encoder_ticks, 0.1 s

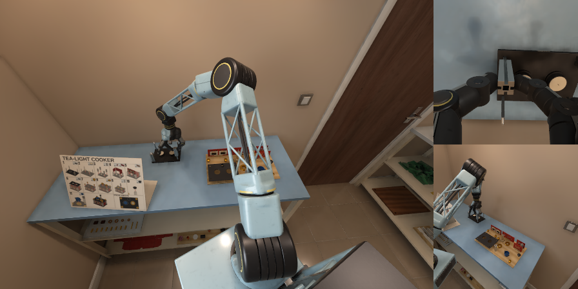R joints 22 51 40 92 -38 51 -35, 791 63 998, 1 2 -100, 39 92 2, 14, tips 0 -20 176, 30 98 175, 0 17 178, -30 103 174. Torso joints 603. Base. Camera 13 165 1758, 63 -33 -70, -46 -89 0
2294,2628,2500,3090,1613,2630,1649,14,0,-20,176,30,98,175,0,17,178,-30,103,174,603,0,0,2048

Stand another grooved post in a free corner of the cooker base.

2286,2644,2486,3092,1603,2609,1656,0,0,-10,172,30,98,176,0,1,171,-30,108,170,604,0,0,2048
